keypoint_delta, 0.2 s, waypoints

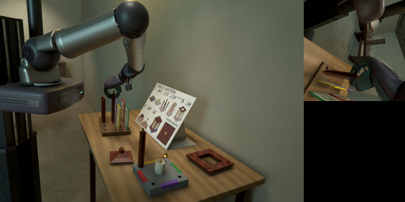R -183 258 1030, -3 80 60, -100 0 -5, 13, tips 15 33 124, 24 62 125, 7 60 126, -10 42 57, -22 42 51. Base. Camera 1294, 2 26 97, 100 -7 0

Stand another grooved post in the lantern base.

R530497439513499495539499503t501515495i499494498m499492496r499501499l500500499 B500500500
